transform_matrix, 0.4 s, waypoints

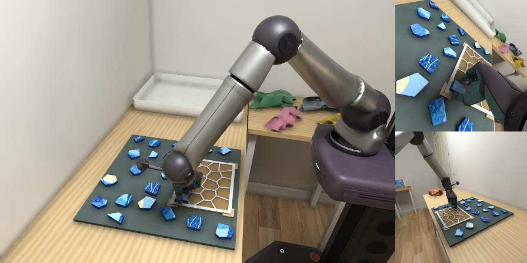R 526 127 36, 0 0 -100, -2 -100 0, 13, tips 15 27 124, 15 66 126, 6 44 67, -10 41 60, -21 40 54. Base. Camera 401 736 659, 12 -84 -53, -98 -18 5
matrix: 1.000 -0.023 0.001 0.526 -0.023 -1.000 0.003 0.127 0.001 -0.003 -1.000 0.036; gripper: 0.013; thumb: 0.015 0.027 0.124; index: 0.015 0.066 0.126; middle: 0.006 0.044 0.067; ring: -0.010 0.041 0.060; little: -0.021 0.040 0.054
base: 0.000 0.000 0.000

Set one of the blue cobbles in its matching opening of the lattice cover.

matrix: 1.000 -0.014 0.000 0.525 -0.014 -1.000 0.002 0.127 0.000 -0.002 -1.000 0.035; gripper: 0.017; thumb: 0.015 0.023 0.124; index: 0.015 0.069 0.126; middle: 0.006 0.044 0.068; ring: -0.010 0.041 0.061
